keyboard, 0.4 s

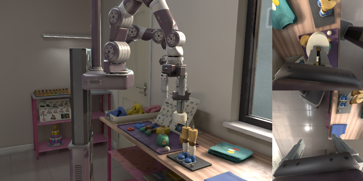R 158 165 1011, 0 100 0, 78 0 63, 94. L 279 354 1488, 0 100 1, -99 0 -12, 13. Base. Camera 606, 0 15 99, 100 -1 0

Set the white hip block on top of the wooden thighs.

L> d14 r55 s106 q17 x13
